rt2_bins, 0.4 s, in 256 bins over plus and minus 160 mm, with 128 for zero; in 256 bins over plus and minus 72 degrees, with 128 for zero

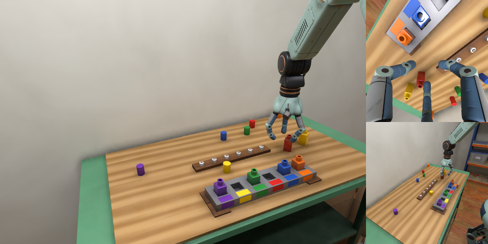R 460 -147 973, 2 -1 -100, 95 30 1, 55, tips 0 -35 146, 30 18 146, -31 18 146. Base. Camera -115 401 1376, 87 -27 -42, -33 -94 -6

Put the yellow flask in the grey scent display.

0 153 49 127 129 129 139 156 128 128 128 128 128 128 128 128 128 128 128 128
